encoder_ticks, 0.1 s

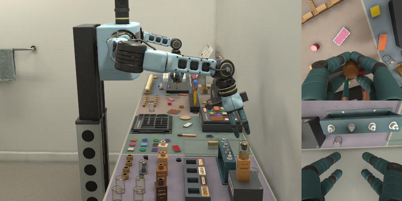R joints 104 82 -114 102 81 -61 -64, 500 -429 991, 33 -1 -94, 5 100 1, 38, tips 19 -27 131, 19 27 131, -19 27 131, -19 -27 131. L joints 90 109 -105 101 89 -73 -124, 307 565 945, 5 -3 -100, 44 90 0, 0, tips 19 4 131, 19 -8 131, -19 -7 131, -19 5 131. Torso joints 762. Base. Camera 254 -1605 1424, -5 96 -27, 100 5 -2
3230,2980,750,3214,2973,1348,1321,38,19,-27,131,19,27,131,-19,27,131,-19,-27,131,3074,3289,854,3199,3060,1222,635,0,19,4,131,19,-8,131,-19,-7,131,-19,5,131,762,0,0,2048

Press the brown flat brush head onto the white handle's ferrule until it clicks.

3208,2984,742,3137,3053,1400,1097,38,19,-27,131,19,27,131,-19,26,131,-19,-26,131,3100,3305,906,3329,3039,1143,622,0,18,-4,127,19,3,126,-19,6,125,-19,-6,125,763,0,0,2048
